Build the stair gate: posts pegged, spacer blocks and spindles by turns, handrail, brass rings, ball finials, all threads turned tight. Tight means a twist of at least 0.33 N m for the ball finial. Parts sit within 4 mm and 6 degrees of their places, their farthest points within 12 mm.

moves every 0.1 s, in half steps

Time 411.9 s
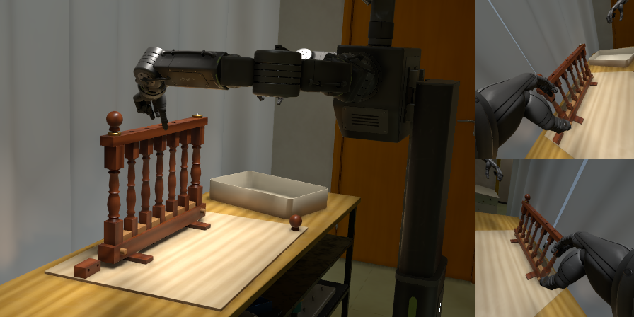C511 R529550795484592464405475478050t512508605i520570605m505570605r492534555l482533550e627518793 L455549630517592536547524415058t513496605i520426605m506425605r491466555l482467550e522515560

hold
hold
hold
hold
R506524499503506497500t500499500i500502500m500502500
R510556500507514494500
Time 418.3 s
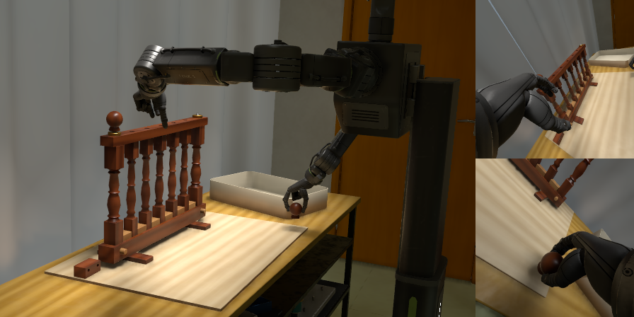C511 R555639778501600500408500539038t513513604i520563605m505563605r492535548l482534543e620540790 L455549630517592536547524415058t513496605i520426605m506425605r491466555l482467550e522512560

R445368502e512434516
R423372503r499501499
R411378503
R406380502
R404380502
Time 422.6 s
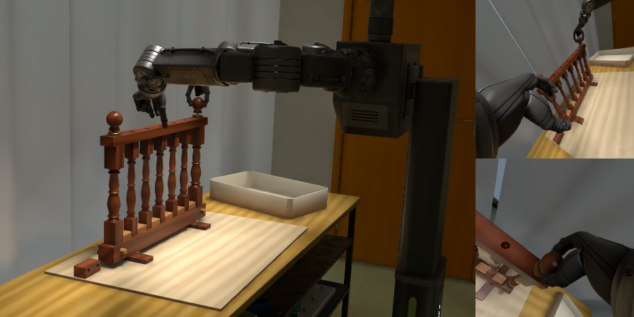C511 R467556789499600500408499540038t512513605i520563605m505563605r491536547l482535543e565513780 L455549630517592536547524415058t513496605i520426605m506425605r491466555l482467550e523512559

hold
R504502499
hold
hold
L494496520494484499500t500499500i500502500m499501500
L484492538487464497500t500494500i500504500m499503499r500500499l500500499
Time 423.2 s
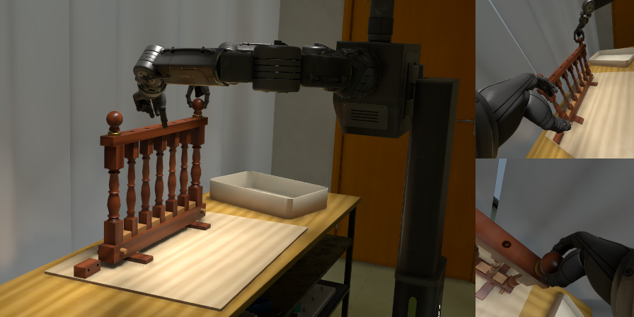C511 R467557789499600500408500540037t512513605i520563605m505563605r491536547l482535543e565514780 L455549631517592535548524416058t513496605i520426605m506425605r491466555l482467550e522512559

L473488563479444496500t500499500i500502500m500501500r501500500l500499500
L466484579474430495500t500493500i500503501m500504500r500500499l500500499
L460480591473422498500t500501499i500499500m500500501r500500501l500500501
L457476595473416498500t500502500
L456476598473414500500m500499500
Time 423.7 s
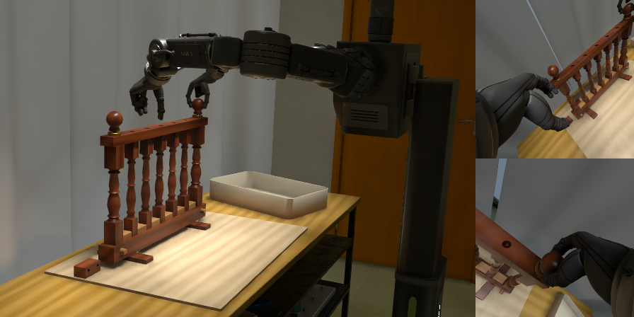C511 R467557789499600500408500540037t512513605i520563605m505563605r491536547l482535543e565514780 L448547645508597524581508442052t513493604i520428605m505428606r492466555l482467550e515505566

L454476598471412500500t500502500i500499500
L454478598471412500500
L450480597471414500500
L438486593473424500500
L427494588477438499500
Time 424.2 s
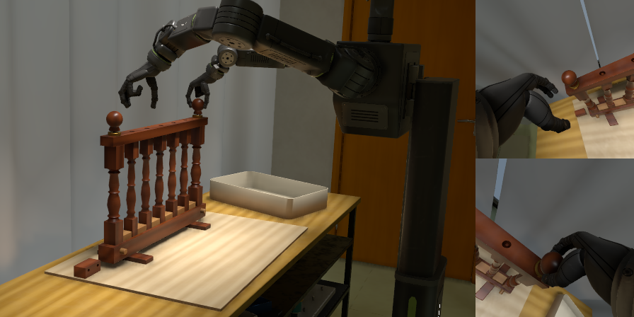C511 R467557789499600500408499540037t512513605i520563605m505563605r491536547l482535543e565514780 L437544663501600506600499496055t513494604i520427605m505427605r492466556l482467551e501490594

L420504575485460499500
L419512559492478502500
R504498499 L429514540
L442514527e485528579
L464508514
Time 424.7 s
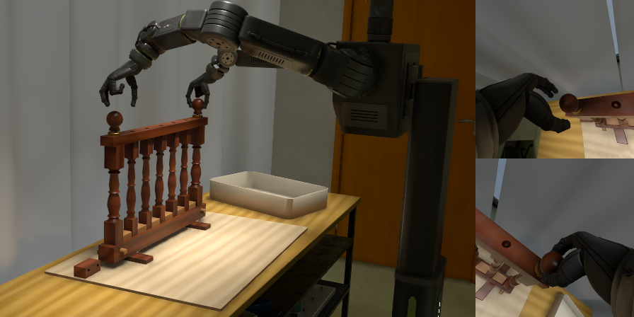C511 R467557789499600500408499540037t512513605i520563605m505563605r491536547l482535543e565513780 L422545674501600500599499514055t513495604i520427605m505427605r492466556l482467551e494493619

hold
L496500501
L502500500500500500500
hold
hold
hold
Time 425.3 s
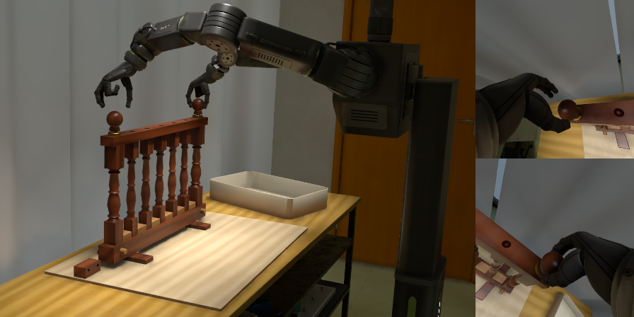C511 R467557789499600500408499540037t512513605i520563605m505563605r491536547l482535543e565513780 L419546675500600500599500514055t513495604i520427605m505427605r492466556l482467551e494493622

R504498499500502500500t501511498i500494499m500495499 L502504500500492500500t500497500i500503500m500502500
R504498499500504500500t500504500i500498500m500498500 L502508500500484500500t500495500i500502500r500500499l500500499
R504498499500506500500t500499500i500501500m500501500 L502512498500478500500t500497500i500502500m500502500r500500499
Rt500499500i499502500m500501500 L502514498500474502500t500495500i500502500m500502500
R504498499500496500500t500498500i499502500m500502500 L502514498500474502500t500501500i500501500m500501500r500500501
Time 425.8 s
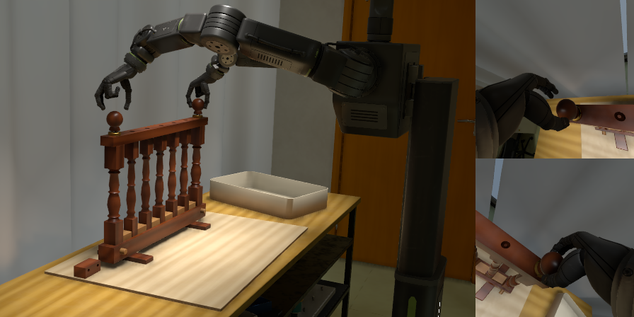C511 R467557789499600500409500542040t512512605i520564605m505565605r491536547l482535543e565513780 L419548675500600500597500523048t513491604i520430605m505430605r492466555l482467550e494494625

R504498499500484500500t500498500i500502500m500502500 L504516499500474500500t500501500r500500501
R502498500500474500500t500496500i500505500m500505500r500499501l500500501 L504516499500472500500
R502498498500468500500t500497500r500499504l500499503 L504518499500472500500
R502498498500466500500t501499500r500499503 L504518499500470500500
R503498497500466500500r500499506l501499504 L503518497498470500500
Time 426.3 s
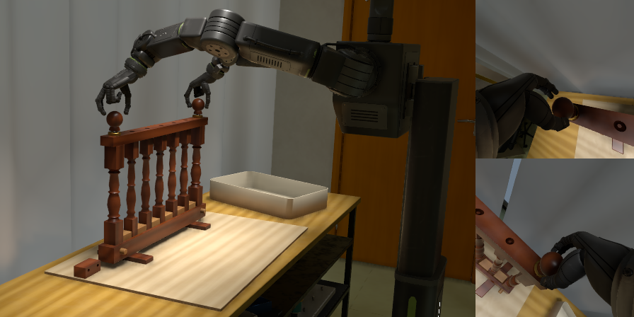C511 R467557789500600500404500527049t512508605i520570605m505570605r491534550l482534546e565515780 L419551676500600500591500542048t513491604i520430605m505430605r492466556l482467550e494497630

R503498497500466500500l501499503 L503518497498472500500
R503498497500468500500l501499503 L503518497500472500500
R503498497500466500500r500500502 L503518497500472500500
R503498497500468500500l500500501 L503518497500472500500
R503496497500466500500l500500501 L503512497500480502500
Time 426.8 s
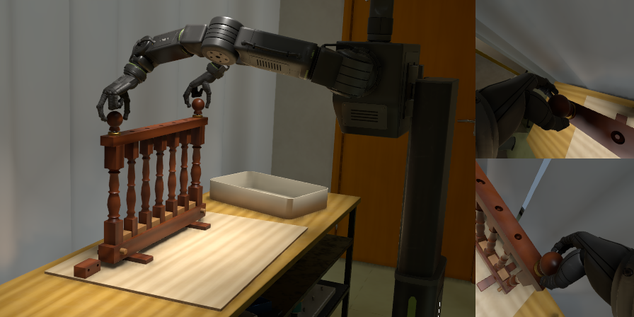C511 R467557789500600500400500504049t513509605i520570605m505570605r491534555l482533549e565517780 L419555676501600500581500559048t513491604i520430605m505430605r492466556l482467550e494501637

R503498497500468500500
R503498497500466500500
R503498495500466500500 L503498497500498500500
R503498495500466500500
R503496497500468500500
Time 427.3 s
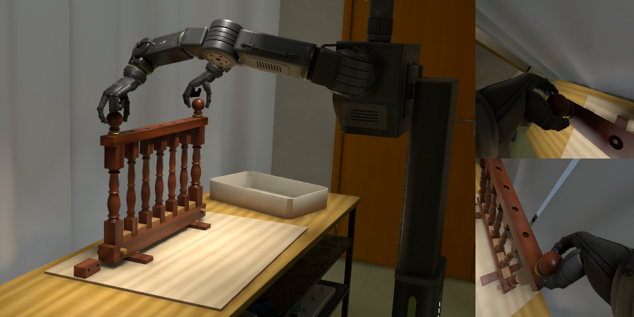C511 R467556789500600500402500481049t513509605i520570605m505570605r491534555l482533550e562518777 L419556676500600500578500563048t513491604i520430605m505430605r492466556l482467550e494502638

R503498497500478500500
hold
hold
hold
hold
hold
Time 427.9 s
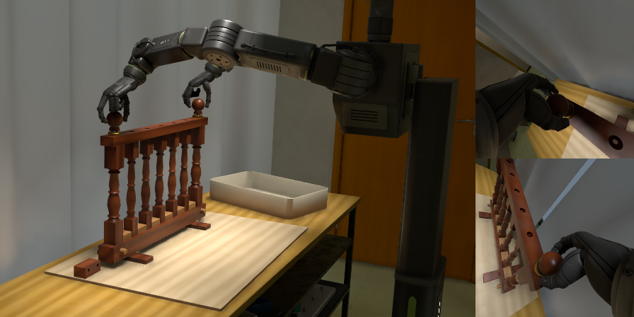C511 R467556789500600500404500472049t513509605i520570605m505570605r491534555l482533550e559518776 L419556676500600500578500563048t513491604i520430605m505430605r492466556l482467550e494502639

hold
R505496495 L505500495
R505496493
hold
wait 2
R503498497500502500500t500503500i500497500m500497500 L503498497500502500500t500497500i500503500m500503500
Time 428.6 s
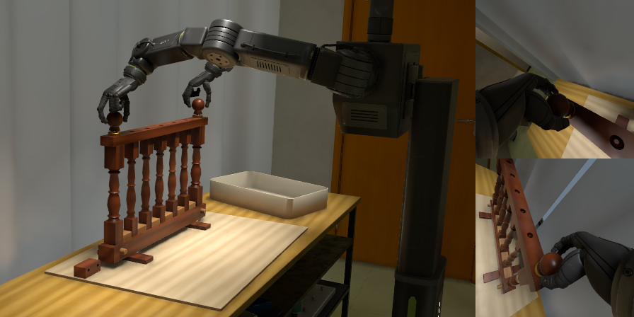C511 R467556789501600500404500472049t513509605i520570605m505570605r491534555l482533550e560518776 L419556675500600500578500563048t513491604i520430605m505430605r492466556l482467550e494502638

R503498497500504500500t500505500i500495500m500495500 L503498497500504500500t500495500i500505500m500505500
R503498497500506500500 L503498497500506500500t500495500i500505500m500505500
R503498497500510500500t500499500i500495500m500495500 L505498497500512500500t500495500i500505500m500505500
R503498495500532502500t500499500i500495500m500495500e515490513 L505500497500534500500t500499500i500501500m500501500e498486470
R505498497500560500500t500504500i500499500m500499500 L505500497500562500500t500492499i499504500m500504499r500500499
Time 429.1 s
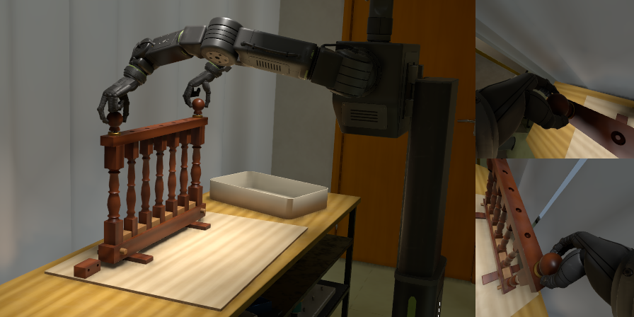C511 R467556789501600500402501482041t513509605i520563606m505563605r491534555l482533550e561518777 L419557675500600500584500554040t513488605i520435605m505435606r492466556l482467550e493501636

R507498496500596500500t501514498i500497499m500497499r500500498l500501499 L505500497500600500500t501484497i499507499m500507498r500500497l501500498
R507498494500624500500t502522496i499494499m500494498l501500498 L505498497502628500500t501479495i499510498m500510497
R503498493500642502500t502521495i499490498m500491497r500500497 L505496495502646500500t500481496e496514388
R501496494501650504500t503521496i499487498m500488497l501500498 L503496495502654500500t500480496i499512498m500512497r500500498l501500498
R499496496503652503500r500500498l501500498e430466433 L503494495502654502500m500512497r500500498
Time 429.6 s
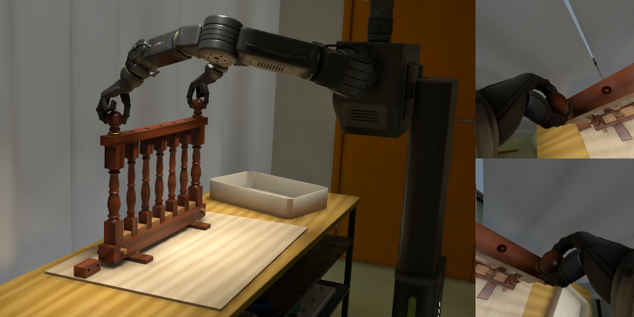C511 R467557789501600498422502563036t512515604i520563605m505563605r492534552l482533548e563512778 L419557675502600498595497468035t513484604i520437605m505436605r492467552l483467547e493500615

R502496498502648502500m500488497r500500498e405456404 L501494496503650503500r500500498l500500498
R502496500504634501500t504521495r500500498l500500498e401460384 L500494498505636503500t500480495r500500498l500500498
R504494501504614499500e405476375 L500494498505616503500
R504492499504578501500i498489498r500500498l500500498 L502496500506580501500r500500498l500499498
R506490499502544502500 L506496501504546501500
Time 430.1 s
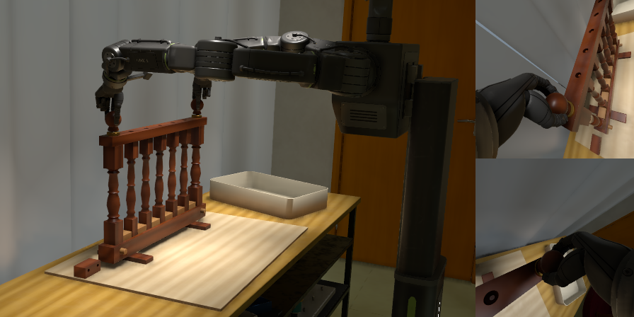C511 R466557789500600500490500599034t513516604i521562605m505562605r492533550l482533545e547505760 L418557675500600499543499410035t513484604i520437605m505437605r492467550l482467544e491511615

R508490498
Rr500501498l500501499 Li499510498r500499499l500499499
hold
L508494498
hold
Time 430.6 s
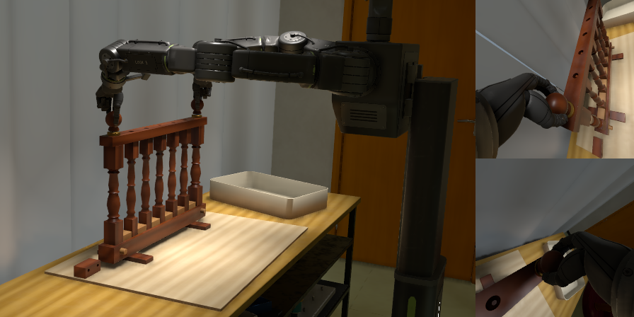C511 R467557789500600500495500600034t513516604i520563605m505562605r492534548l482534544e546505758 L418557675500600500539500408035t513484604i520437605m505437605r492466548l482465543e491513616

R505492497500498500500t502511498i499494499m500494498 L506494499500498500500t500489498i500506499m500506499
R507492496500494500500t500501500i500499500m500499500 L508494498500494500500t500499500i500501500m500501500
R507492496500478500500t500499500i500501500m500501500 L508494498500478502500t500501500i500499500m500499500
R510492498500452500500t500499500i500501500m500501500e534478542 L507494496500452502500t500501500i500498500m500498500
R510492498500422500500t500499500i500502500m500502500e555474566 L507494496500420500500t500501500i500498500m500498500
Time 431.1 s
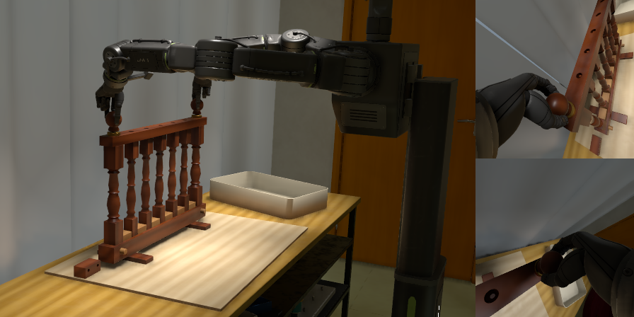C511 R467557789501600500480500598040t513513605i521565606m505565606r492534548l482534544e548504761 L418557675500600499552499415040t512487604i520435605m505435606r492466548l482465543e491511613

R510494498498392500500t500498500i500502500m500502500e573480582 L508496498500390500500t501501500i499497500m500498500
R510498498498370500500t499495499i500506499m500506499r500500502l500500501e580494585 L508498500500370500500t501505500i499495500m500495500r500500502l500501502
R508500498498356500500i499505499m500506499r500499505l500500503e574516578 L507498503502356502500t500504500i499495500r500500503l500501503
R506500501498348502500t499497500i499503500l500499502e561538564 L502498502503348503500r500501503
R502498502498348502500m500501500l500499504 L500496500501346504500i500499500m500500499r500500505l500501504
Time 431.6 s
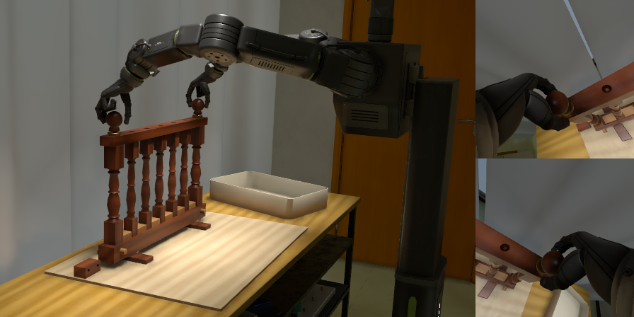C511 R468556788502600499410502544051t512508604i520571605m505572605r492533552l482533546e562502776 L419557675502600500599498489050t513491605i519429606m505429606r492466551l482466546e493499615

R501498504499354504500t500501500i500499500m500499500r500500502 L500496498499352504500i501501500e502492631
R501498504499370504500t500501500r500500502l501500503 L502496500499368504500l501501503
R502500502497396505500 L504498499498394502500i500501500
R503500497499432504500r500500502 L506498501498432500500r500500501
Rl500500501 L508500498500464500500
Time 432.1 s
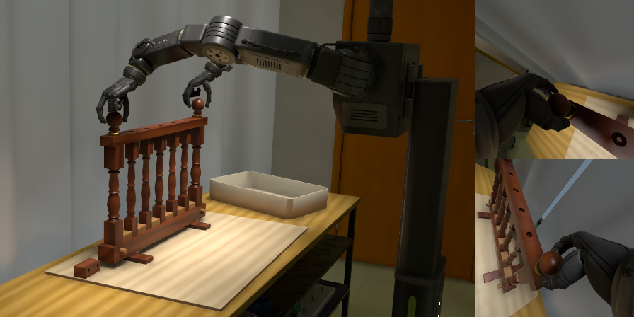C511 R467556789501600500404501471049t512508604i520570605m505571605r492533555l482533549e561513776 L418557675500600500580500560049t513492604i520430606m505430605r492466555l483468549e494500636

R507498492500486502500
hold
R505498495
hold
hold
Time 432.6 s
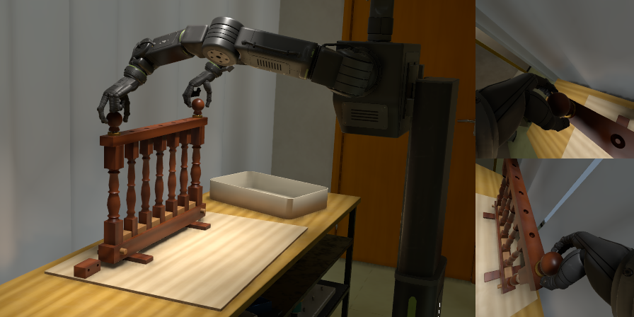C511 R467556789500600500405500468049t512508604i520570605m505570605r492533555l482533550e560513776 L419557675500600500578500563049t513492604i520430606m505430605r492466555l483468550e494501638

hold
L503498497
Rt500505500i500496500m500496500 Lt500496500i500503500m500503501
R505496497500502500500t500506500i500495500m500495500 L505496495500502500500t500495500i500504500m500505501
R505498497500506500500i500495500m500495500 L503498497500504500500t500495500i500504500
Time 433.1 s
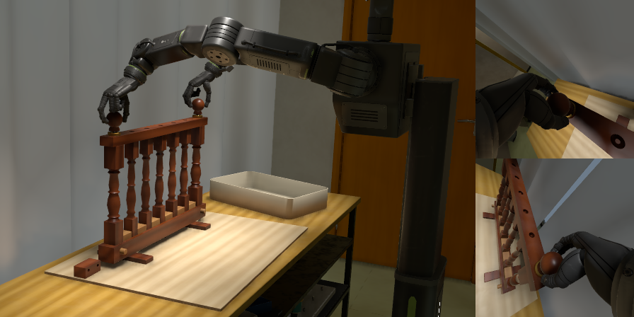C511 R467556789500600500405500468042t512512604i520567605m505567605r492533555l482533550e560513776 L419556675500600500578500563042t513488605i520433606m505434606r492466555l483468550e494501638

Rt500504500i500495500m500495500 L503498497500506500500t500496500i500505500m500505500
R503498497500516500500t500504500i500498500m500498500 L503498497500516500500t500501500i500505500m500506500
R503498497500538500500t501512499i499495500m500495499r500501498l500500498 L503498497500540500500t500499500i500501500m500501500
R505498497500570500500t502521496i499492499m500492498r500500497e529468520 L503498497500570500500t500490499i500503500m500503499r500500499l500499500e496478435
R505498497500602500500t503522495i499491498m500491497l501500498 L505498497500602500500t501482497i500506499m500505498r500500497l500500498
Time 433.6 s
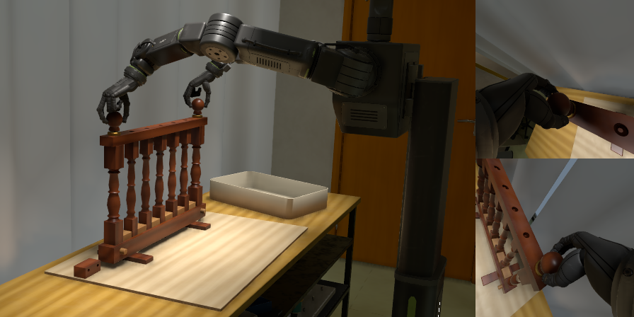C511 R467556789501600500400501492038t512515604i520565605m505566605r492534553l482533548e563511778 L419557675500600499591500542038t513487605i520435606m505437606r492466555l482467549e493499632

R505498495500626500500t503522495i499488498m500489497r500500498l501500498 L505498497500626500500t500484498m500506498
R505498495500644502500m500488497r500500498 L505498497502644500500t500485497i499509498m500508497l500500498
R503498495501652504500r500500498l500500498 L503496497502652500500t500483496i499509498m500509497r500500498l501500498
R502496498503654503500r500500498l500500498e426470424 L502496498502654502500t500482496i499510498m500510497r500500498
R500496500505650503500 L500496498503648503500r500500498l501500498
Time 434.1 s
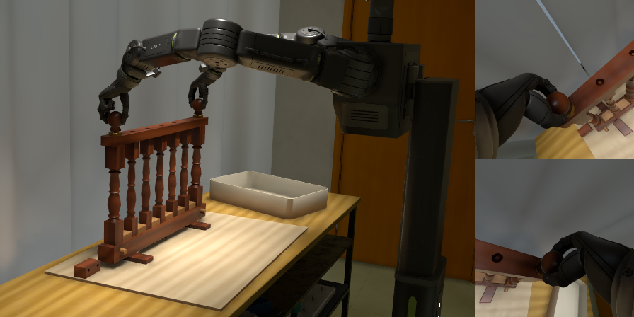C511 R468557788501600498437502578037t511515604i520564605m505565605r492533550l482533546e560501774 L419557675502600498585498447035t513485604i520436605m504437605r492466551l483467546e493502612

R500496500504636501500t504521495r500500498l500500498 L500494498505634503500r499500498l500500498
R504496499502614502500 L502496498505612503500r499500498
R507496496502576502500 L506496499504576501500
R509496496500542500500r500501499l500501499 L508494500502542502500m501509498r500499498l500499499
L510494500
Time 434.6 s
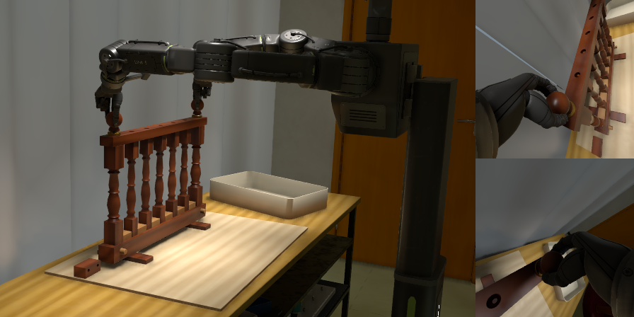C511 R467557789500600500494500600037t513515604i521564605m505564605r492534549l482534544e546504759 L418557675500600500540500408035t514485604i520436605m505438605r492466549l482467544e491512615

hold
hold
Rr499501499l500501499
Lr500499499l500499499
hold
L508494500
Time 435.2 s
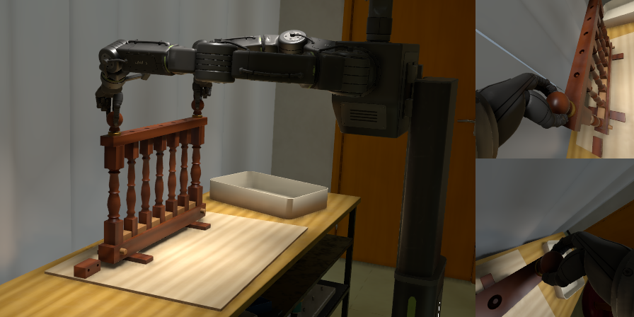C511 R467557789500600500495500600037t513515604i521564605m505565605r491535547l482535543e545505757 L418557675500600500539500408035t514485604i520436605m505438605r492465547l482465543e491513616

R510494500 L511492502
Rr500501499 L511490502
R510494500
hold
L510492500
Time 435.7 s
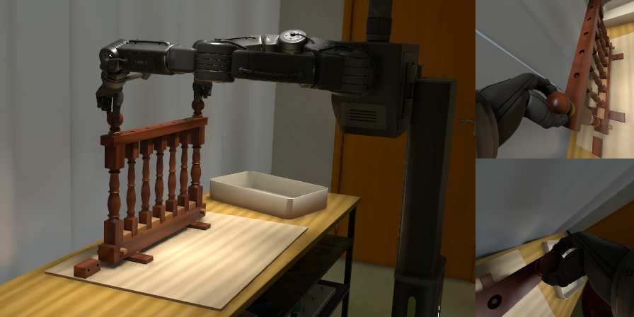C511 R467557789500600499495501600037t513515604i521564605m505565605r491536547l482535543e546504758 L419557675500600500539500408035t513485604i520436605m505437605r492465547l482465543e491513615

R510494498
hold
Rt502517497i498491499m499492498 Lt500485497i499507499m500507498r500499500
R508494498500496502500t501507499i499497499m500497499 L508492500500496500500t500494499i499503499m500503499
R508494498500488502500t500499500i500501500m501500500 L508492500500488500500t500501500i500499500m500499500r500501500
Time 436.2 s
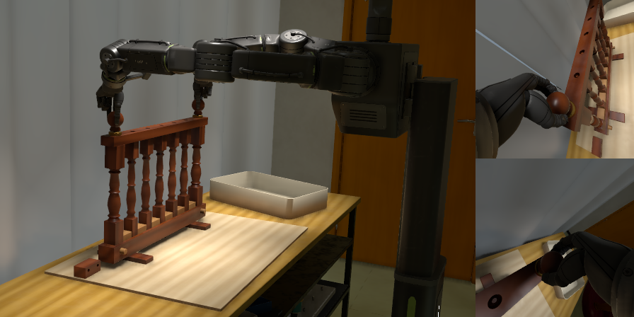C511 R467557789500600499494501600038t513514604i520565605m505565605r491536547l482535543e546504758 L419557675500600500540500408037t513486604i520436605m505437605r492464547l482465543e491512615

R508494500500466502500t500499500m501501500 L508492500500466502500t500501500i500499500m500499500r500501500e501480485
R511494502500438500500t500498500i500501500m500501500e537476549 L509490502500438502500t500501500i500498500m500498500
R511496502500406500500t500498500i500502500m500502500 L509492502500406500500t501501500i500498500m500498500
R510498500500380500500t500495500i500504500m500505500r500500501l500500501 L509496502500380500500t501503500i500495500m500495500r500500501l500500501
R508502500498360500500t499496500i500504500m500504500r500500503l500499503 L507498503502362500500t500504500m500495499r500501503l500500502
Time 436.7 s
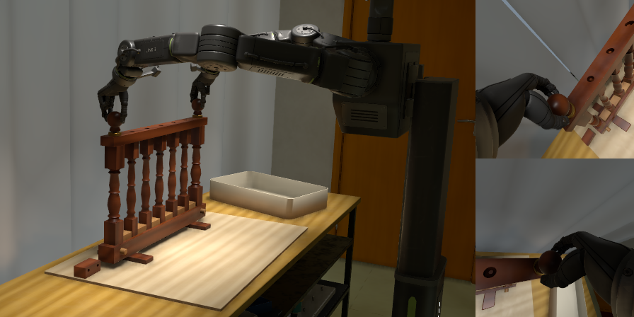C511 R468556789501600500444501583047t513510605i520570605m506569605r491536547l482535543e556499769 L420556675501600499581498441046t514490605i520431605m505431606r492465548l482465543e492504610

R504500499498350500500m500502500r500497504l501498503 L505498503500352502500t499503500i500498500m500496499l500501503
R502500502498348502500r500498505l500499503 L500498502501348504500m500498499r500501506l500502505
R503496503499350504500t500501500r500499502 L498498498499346504500
R503496503499362506500t500501500i500499500r500500502l500500501 L500496498499360504500m500501500l500500502
R502496502499378506500r500500502l500500501 L503496497499378504500l501500501
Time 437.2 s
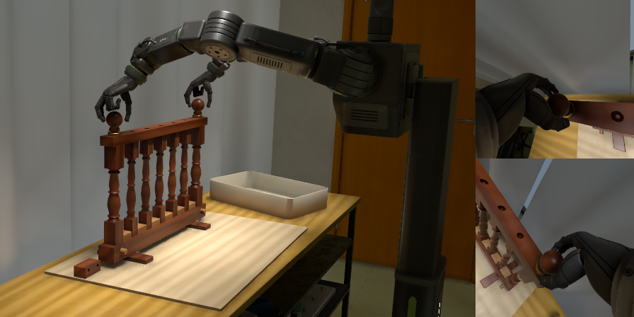C511 R468556789502600500400502497050t513509605i520571605m506571606r492534552l481533547e565508779 L419556676501600500593499536050t513492605i520430605m505429605r492466554l482467548e493497626

R502500500499414504500 L506498499498412502500r500500501l501500502
R503500495498448502500r500500502l500500501 Lm500501501l500500501
Rr500500502l501500501 Ll500500501
Rl501500501 L507500494
Rl500500501
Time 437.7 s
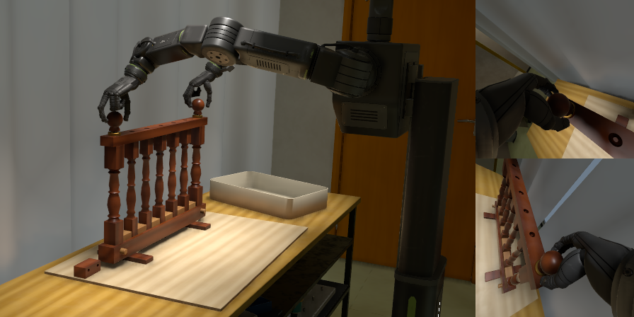C511 R468556789501600500405500468049t513509605i520571605m506571605r492533555l482533548e560514776 L419556676500600500578500562049t513492605i520430605m505430606r492466555l482467550e494501638

Rl500500501
Rl500500501
hold
Rl500500501
R503500495 L503500497
R501500496 L501502496
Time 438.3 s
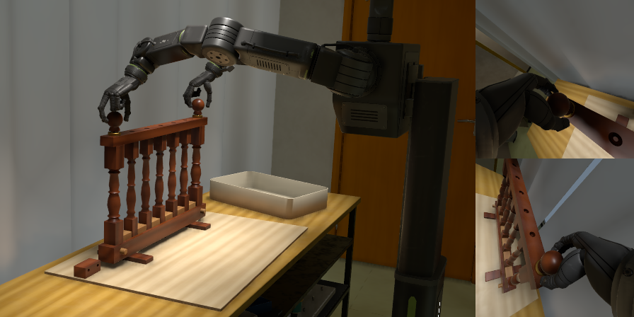C511 R468556789501600500405501468049t513509605i520571605m506571605r492533555l482533550e560514776 L419556676500600500578500562049t513492605i520430605m505430606r492466555l482467550e494501638

hold
L499502496
hold
hold
hold
hold
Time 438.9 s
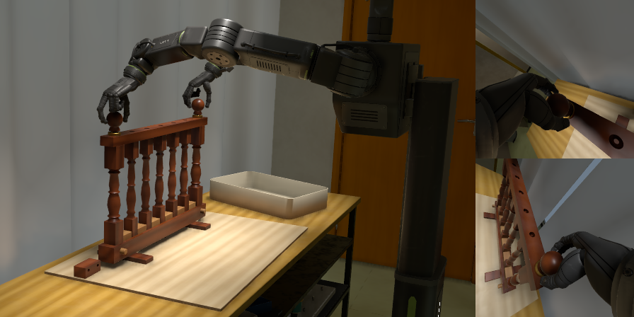C511 R467557789501600500405501468049t513509605i520571605m506571605r492533555l482533550e559514775 L419557675500600500578500562049t513492605i520430605m505430606r492466555l482467550e494502638

R505498497500502502500t500505500i500495500m500495500 Lt500495500i499505500m500505500
R505498495500506502500 L505498497500504500500
Ri500495500m500495500 L503498497500506500500t500495500i500505500m500506500
R503498495500512500500t500504500i500495500m500494500e498490498 L505498497500512500500t500499500i500505500m500506500
R503498497500534500500t500500499i499499500m500499500 L503498497500534500500i500501500m500501500e498486472
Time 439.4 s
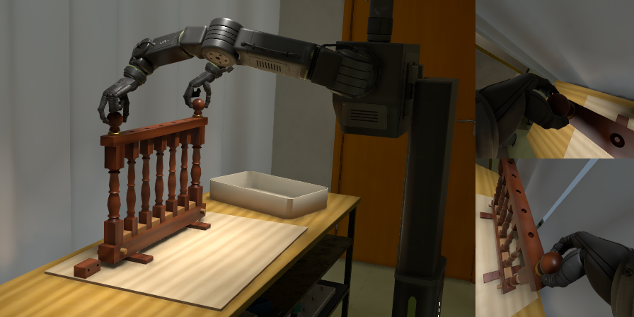C511 R467557789500600500404500472040t512512605i520565605m506565606r492533555l482533550e561513777 L419557675500600500581500559041t513489605i520435605m505436606r492466555l482467550e494501637

R505498497500562500500t501509499i499497500m500496499r500500499 L503498497500562500500t500492499i500503500m500504499
R505496497500596500500t502517497i499494499m499494498r500500498l501500498 L505498497500596500500t501483497i499506499m500506497r500500498l500500498
R507498494500622500500t502522496i499490498m499491497r500500497 L507498494502622500500t501478495i499509498m500510496l501500498
R505496493500640500500t502519496m499490497 L507498494502640500500i499509498m500510497r500500497e498508390
R503496493500652502500t502520495i499487498m500488497r500500498l500500498 L505496495502650500500t500479495i499511498m500512497l501500498
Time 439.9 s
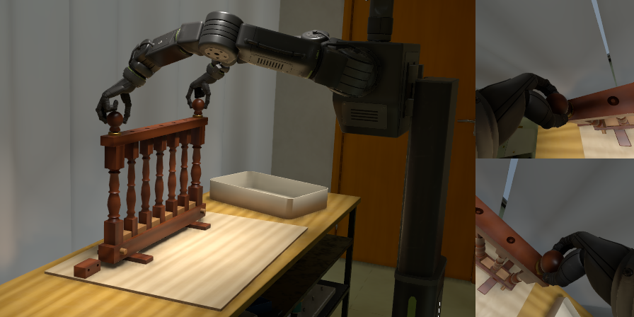C511 R468557789502600499409502542036t512516604i520564605m505564605r492533553l482533548e565503778 L419557675501600499600499491036t514485604i520437605m505436605r492467553l483467548e493498620

R502494498503654503500i499488498r500500498 L501496496502652502500r500500498
R500494500505654503500r500500498l500500498 L499494496502650502500t499480496r500500498l500500498
R502494502505640503500r500500498 L499494496505636503500m500512497r500500498l500500498
R502494500502620502500 L500494498505618503500
R505494497502584500500t503521495m500490497r500501498l500501498 L503494497505584503500r500500498l500500498
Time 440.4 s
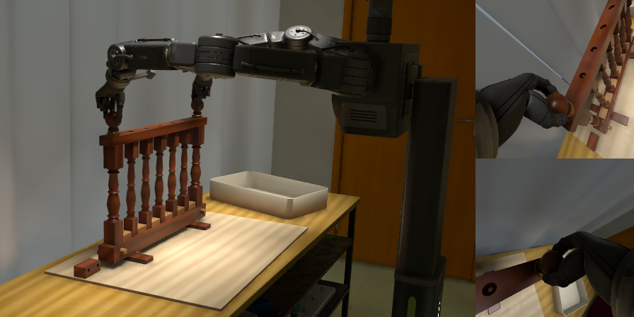C511 R467557789500600500481500598035t512515604i521563605m505563605r492533550l482533545e550501763 L418557675500600498552498415036t514485604i520437605m505436605r492467550l483467545e491510612

R509494496500548500500 L508494498504548501500
hold
Lr499499499l500499499
Rr500501499l500501499 Lt498485497i499508499m500510498
Lt498486497i499507499m500509498
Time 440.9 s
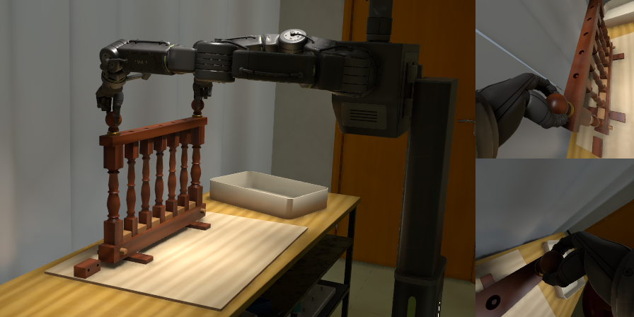C511 R467557789500600499495501600035t512515604i521563605m505563605r492535548l482535544e546504758 L418557675500600500539500408036t513485604i520437605m505436606r491466548l482466543e491513616

Lt498484496i499508498m500510497r500499499l500499499
Lt499481496i499509498m500511496
R510492498t504521495r499501499 L508492500t499479495i499510498m500512496r500499499
R512490499 L510490500t499481496i499509499m500511497r500499499l500499500
Lt500480496
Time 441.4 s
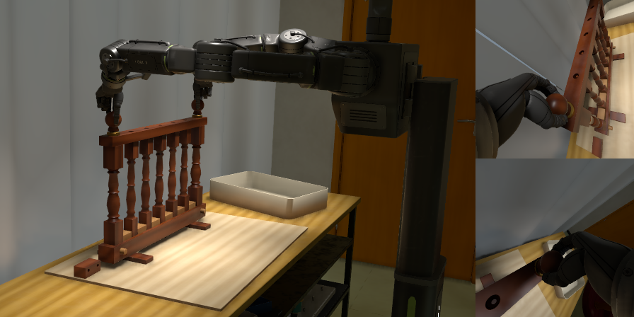C511 R467557789500600499495501600035t513515604i521563605m505563605r491536547l482535543e546504758 L418557675500600500540500408036t512485604i520438605m505436606r492465547l482465543e491513616

Lt500479495i499509498r500499500
Lm500512496
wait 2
R508492498500496500500t501513498i499494499m500494499 L510492500500496500500t500487498i499506499m500507498
R508492498500486500500t500502500i500499500m500499500 L510492500500488500500t500498500i500501500m500501500
R508492498500462502500t500499500i500501500m500501500 L508492498500464502500t500501500i500499500m500499500e503480485
